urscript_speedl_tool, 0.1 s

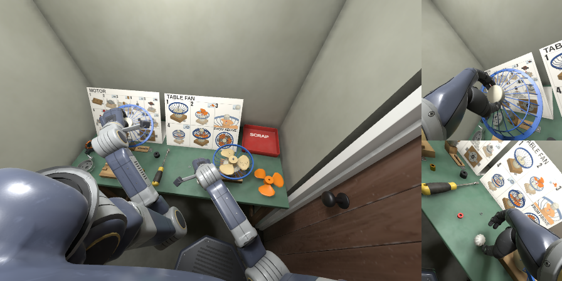R -56 660 322, -2 100 1, -28 -1 96, 50, tips 15 14 125, 24 79 126, 6 79 126, -10 41 60, -21 39 54. L -358 450 455, -20 84 50, 42 54 -73, 38, tips 15 -20 124, 24 -73 125, 7 -72 126, -10 -43 56, -22 -42 51. Base. Camera 740, 0 78 63, 100 0 0

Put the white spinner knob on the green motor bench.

speedl(in_tool([0.000, -0.001, -0.191, -0.15, 0.23, 0.65]), a=5) # right
rq_move(116) # right
set_thumb([0.000, 0.000, 0.000]) # right
set_index([0.000, 0.000, 0.000]) # right
set_middle([0.000, 0.000, 0.000]) # right
set_ring([0.000, 0.015, 0.033]) # right
set_little([0.000, 0.000, 0.000]) # right
speedl(in_tool([0.000, 0.000, 0.000, 0.00, 0.00, 0.00]), a=5) # left
rq_move(196) # left
set_thumb([0.000, 0.000, 0.000]) # left
set_index([0.000, 0.000, 0.000]) # left
set_middle([0.000, 0.000, 0.000]) # left
set_ring([0.000, 0.000, 0.000]) # left
set_little([0.000, 0.000, 0.000]) # left
set_base([0.000, 0.000, 0.00])
